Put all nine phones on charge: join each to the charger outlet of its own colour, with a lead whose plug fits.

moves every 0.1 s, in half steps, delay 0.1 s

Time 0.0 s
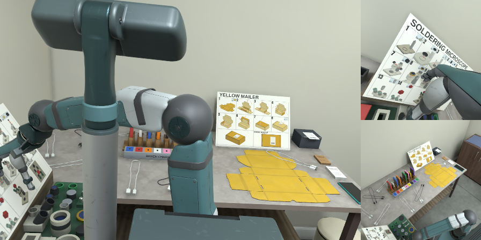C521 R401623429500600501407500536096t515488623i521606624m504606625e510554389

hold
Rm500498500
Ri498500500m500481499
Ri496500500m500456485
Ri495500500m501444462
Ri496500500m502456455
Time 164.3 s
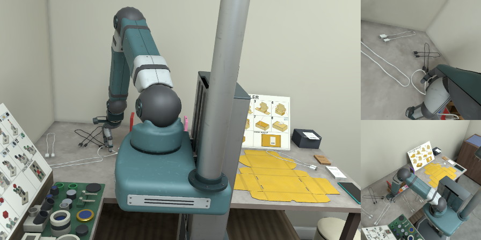C521 R437660557507598483460518590046t515504623i515589624m507543574e463521506

R503530539493504498500
R502516522
R502504508500500500500
R502500499
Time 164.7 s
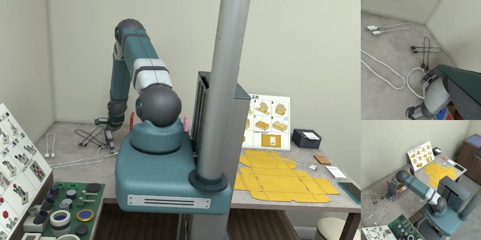C521 R437665564509597479462523590046t515504623i515589624m507543574e463530512

hold
R500504500
R500522500
R501540496
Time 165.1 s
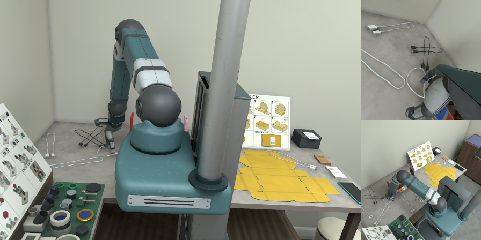C521 R437666564509597479462522590046t515504623i515589624m507543574e463530512

R503536482
R505522467
R510508455500498500500
R511502451500496500500
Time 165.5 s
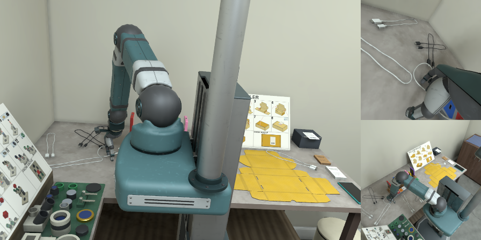C521 R438673559509597479462522590046t515504623i515589624m507543574e462535513

R510500449
R509500447500498500500
R505500446500496500500
R497500449500494500500
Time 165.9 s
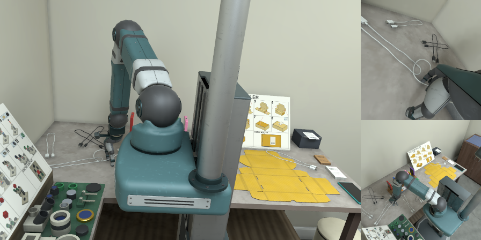C521 R440673548509598480460522589046t515504623i515589624m507543574e462531511

R487500450500492500500
R480500452500490500500
R477500450500488500500
R477500450498488499500
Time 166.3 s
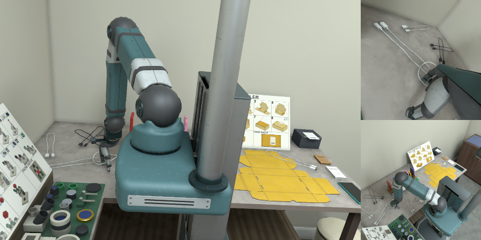C521 R438673537510598481454522586046t515504623i515589624m507543574e458529508

R477500450498490501500
R479500450500490500500
R481500449500488500500
R481500449500488500500
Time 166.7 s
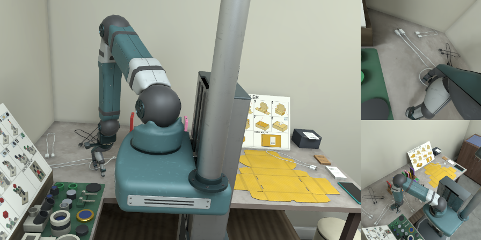C521 R433673526512598482447522582046t515504623i515589624m507543574e453528505

R482500447500488500500
R486500446500488500500
R487498450500490500500
R488492453498490501500
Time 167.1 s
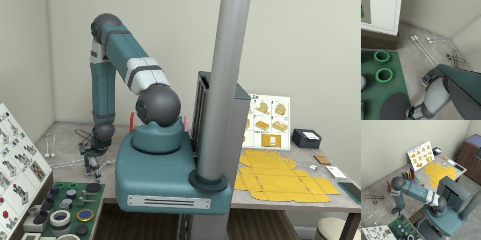C521 R430673515514598483439522576046t515504623i515589624m507543574e447527500

R493474471
R497454490
R499448498
R499452498
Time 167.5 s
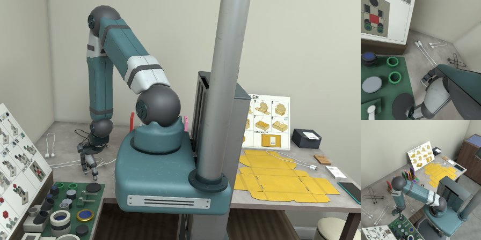C521 R429666510514598483437522574046t515504623i515589624m507543574e447521496

R499470498
hold
hold
R499500502
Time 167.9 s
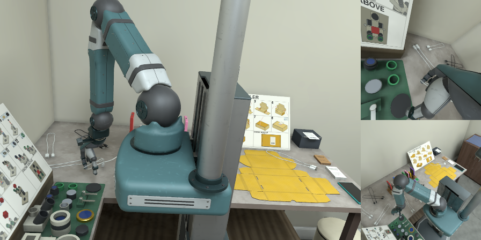C521 R429660510514598483437522574046t515504623i515589624m507543574e449515492

hold
hold
R503514510509502508500
R508528521519506515500
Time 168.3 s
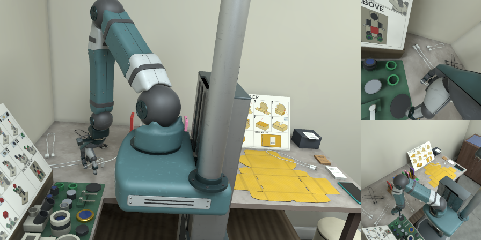C521 R429661511513598484437521575046t515504623i515589624m507543574e449515492

R512528528524508518500
R513522531525508520500
R512512534524508518500
R511504538522508517500
